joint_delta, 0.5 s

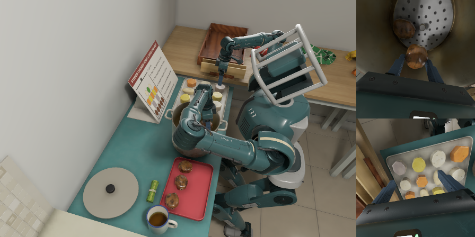R joints 32 104 -17 133 -71 93 -142, 277 -364 160, 0 0 -100, 0 100 0, 110. L joints 113 16 -100 114 119 -75 -70, 292 -10 130, -17 -5 -98, 31 -95 -1, 55. Torso joints 261. Base. Camera 252 782 985, 16 -67 -73, -97 -26 3

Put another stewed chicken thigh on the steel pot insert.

R500500499500500499500500 L426479422515387576527497 B500500500
